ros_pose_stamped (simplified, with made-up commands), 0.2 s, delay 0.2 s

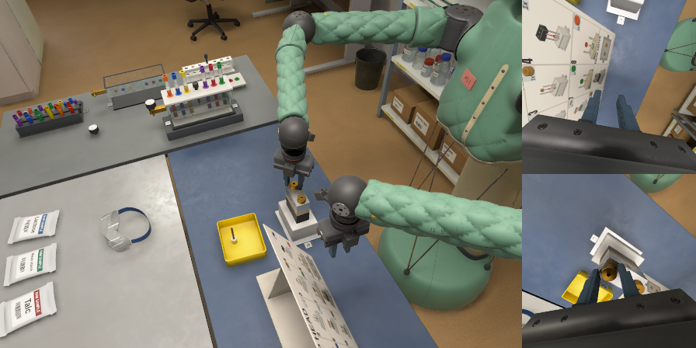R 771 56 979, 0 0 -100, -77 63 0, 33. L 749 348 1038, 0 0 -100, -100 -7 0, 29. Camera 1017 800 1863, -13 -67 -73, -96 26 -6
right_pose: {position: {x: 0.7706, y: 0.0556, z: 0.9795}, orientation: {x: 0.429, y: -0.903, z: 0.001, w: 0.002}}
right_gripper: {position: 0.0328}
left_pose: {position: {x: 0.7486, y: 0.3481, z: 1.0382}, orientation: {x: -0.733, y: 0.681, z: -0.002, w: 0.001}}
left_gripper: {position: 0.0286}

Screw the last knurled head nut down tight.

right_pose: {position: {x: 0.7702, y: 0.0550, z: 0.9798}, orientation: {x: 0.429, y: -0.903, z: -0.002, w: 0.000}}
right_gripper: {position: 0.0208}
left_pose: {position: {x: 0.7485, y: 0.3482, z: 1.0382}, orientation: {x: -0.732, y: 0.681, z: -0.002, w: 0.000}}
